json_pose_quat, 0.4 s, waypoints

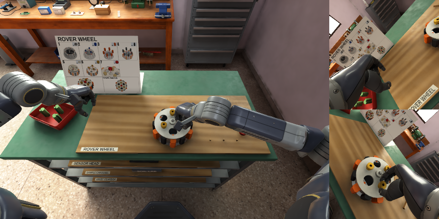R 451 -73 99, -1 0 -100, 88 47 -1, 17, tips 14 30 124, 24 62 125, 6 63 125, -10 43 56, -22 42 51. L 474 295 174, 0 0 -100, -96 26 0, 23, tips 15 -20 125, 15 -73 126, 6 -44 74, -10 -40 66, -21 -39 60. Base. Head 0 52. Camera 108 1 637, 61 0 -79, 0 -100 0
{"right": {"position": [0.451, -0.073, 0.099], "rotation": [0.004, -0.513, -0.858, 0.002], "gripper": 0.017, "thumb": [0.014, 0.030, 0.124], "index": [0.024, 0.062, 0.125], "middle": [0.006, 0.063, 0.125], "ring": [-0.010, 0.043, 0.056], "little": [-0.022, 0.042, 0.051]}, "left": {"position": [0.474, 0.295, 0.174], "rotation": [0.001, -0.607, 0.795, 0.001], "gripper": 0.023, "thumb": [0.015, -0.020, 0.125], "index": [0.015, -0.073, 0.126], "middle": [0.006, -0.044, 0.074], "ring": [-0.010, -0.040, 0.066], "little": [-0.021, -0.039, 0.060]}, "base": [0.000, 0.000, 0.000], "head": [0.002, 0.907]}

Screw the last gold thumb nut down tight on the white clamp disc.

{"right": {"position": [0.452, -0.073, 0.098], "rotation": [0.003, -0.838, -0.546, 0.000], "gripper": 0.003, "thumb": [0.019, 0.050, 0.117], "index": [0.021, 0.048, 0.120], "middle": [0.006, 0.056, 0.123]}, "left": {"index": [0.014, -0.073, 0.126], "middle": [0.006, -0.043, 0.074]}, "head": [0.003, 0.907]}
